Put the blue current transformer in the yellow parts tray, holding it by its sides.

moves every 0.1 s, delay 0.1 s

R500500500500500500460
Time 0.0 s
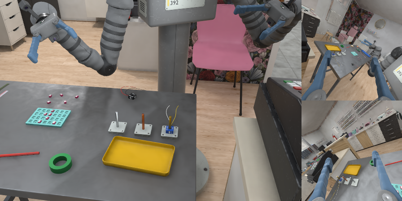C534 R425578439539507408416543467124e446637527 L580574480413507451452463580124e636625574

R509501493503500502460
R523503483509501504460
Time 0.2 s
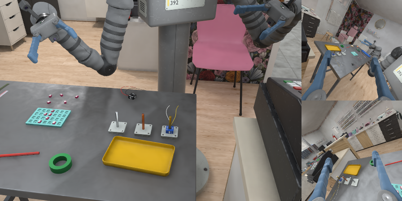C534 R425578439539507408416543467124e446637527 L580574480413507451452463580124e636625574

R538504473515501506500
R549506467519502508460
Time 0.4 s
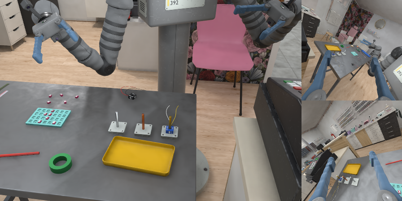C534 R429578436539513409415542470095e445636526 L580574480413507451452463580124e636625574

R554508466521502509466e450478487
R556509468521502509500e433466486
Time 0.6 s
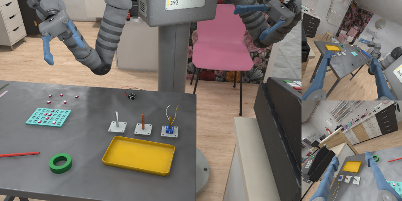C534 R438579430537525411412541475084e440635525 L580574480413507451452463580124e636625574

R554510472520502509500e424455482
R552512477519502508500e426446474
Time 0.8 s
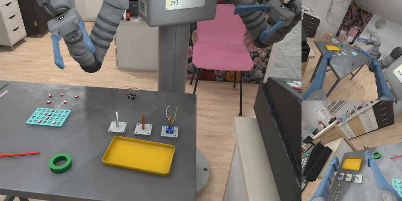C534 R447580425535538414410539481081e431630522 L580574480413507451452463580124e636625574

R551513481518501508500e431436465
R551515484518501507500e436423455
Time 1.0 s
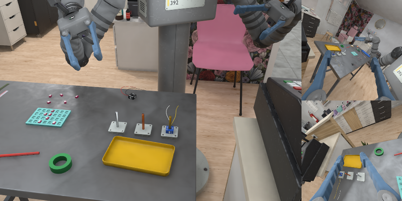C534 R456582421532548418408537486051e418622518 L580574480413507451452463580124e636625574

R550516486517501507500e445414448
R549518489516502507500e461414444
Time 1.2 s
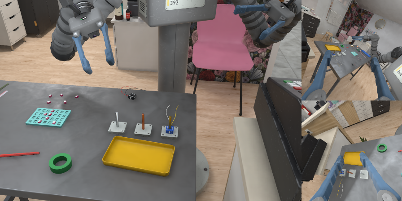C534 R464584418529557423406534490051e407610511 L580574480413507451452463580124e636625574

R544519492514502507500e478423445
R537518495512502506500e495439449
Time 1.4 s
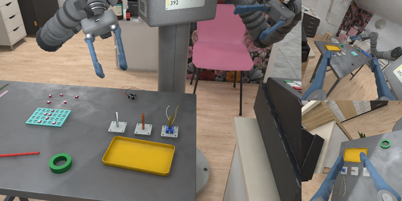C534 R473587416525565429405530494051e399596502 L580574480413507451452463580124e636625574

R532517497511502505500e508461455
R530517499509502505500e515473459
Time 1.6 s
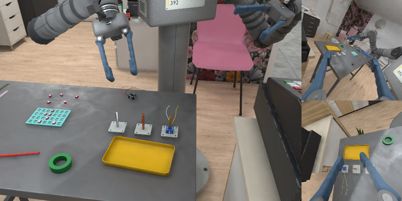C534 R479590415522571433404527497051e398584492 L580574480413507451452463580124e636625574

R530517500508502505500e517474462
R529517501507502505500e516470465
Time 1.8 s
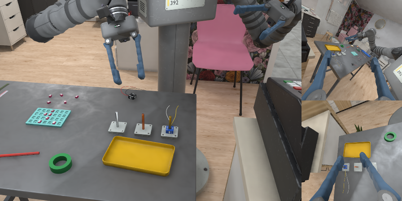C534 R484593415519575436403524500051e400580485 L580574480413507451452463580124e636625574

R528517503506502504500e516467467
R527518504505502504500e517466469
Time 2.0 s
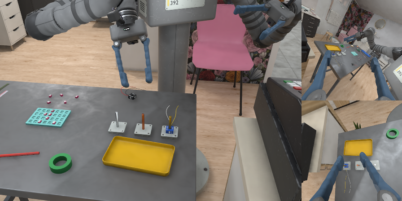C534 R489596415515578439402521502051e403575479 L580574480413507451452463580124e636625574

R526520506505502505500e519466470
R526522507504502505500e523465469
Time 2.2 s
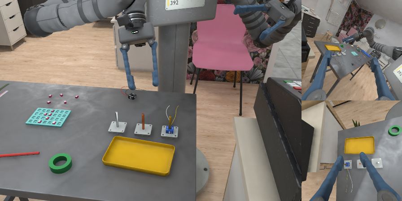C534 R494599416513579441402519504051e406570474 L580574480413507451452463580124e636625574

R527525509503503506500e528462467
R529528511503504507500e536459465
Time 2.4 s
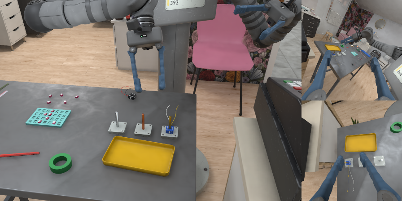C534 R498603417509581442401516506051e409564468 L580574480413507451452463580124e636625574

R530532515501504508500e546453463
R529536517500505509500e558450461
